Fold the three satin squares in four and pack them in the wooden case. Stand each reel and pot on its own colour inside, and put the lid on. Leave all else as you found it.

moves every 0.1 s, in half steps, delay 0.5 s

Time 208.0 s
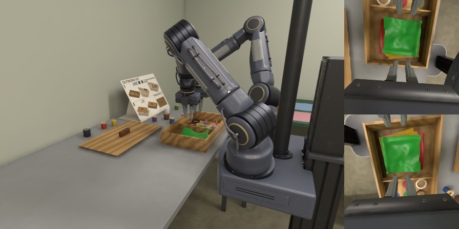C517 R534588551497600494410500544018e599483544 L521588523507599516590500456018e507496444

R499506508490500507540
R498510514485500509538
R496514518480500511500
R497516521477500512500
R497514521477500512500
R497514521477500512500
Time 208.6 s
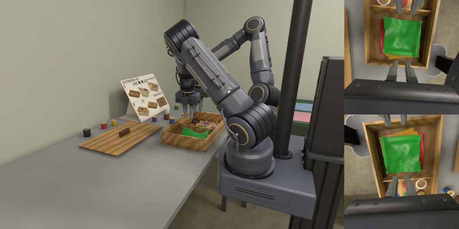C517 R534588551497600492410501544022e599484545 L521588523507598516590501456018e507496444

R495514520477500512500
R495514520476500513500
R497514521477500512500
R497514521477500512500
R495512520479500512500
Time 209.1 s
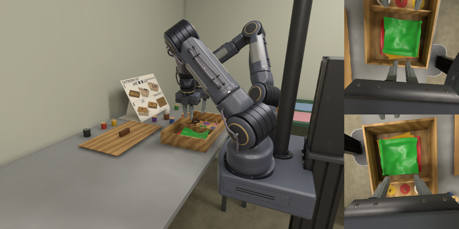C517 R533592557488596475410500544060e600488552 L521588523507598516590501456018e507496444

R497510516482500510500
R500506511486500507500
R500502504
hold
hold
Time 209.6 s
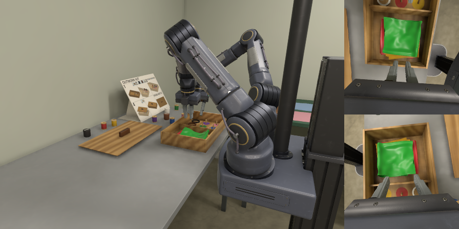C517 R532596563479587456410500544060e602498562 L521588523507598516590501456018e507496444

hold
R501488498e499492502 L501488498e493496501
R501472498e499476502 L501472498e493480501
R501456498e500460500 L501456498e496462500
R502450496e500456500 L502450496e500456500
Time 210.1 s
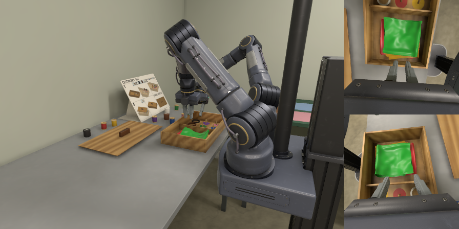C517 R532598566474581447410500544060e603504567 L521588523507598516590501456018e507496444

R502450496e500456500 L502452496e500456500
R501462498e498462504 L502462496e498460504
R501480498e496478505 L501480498e498476504
L501494498
hold
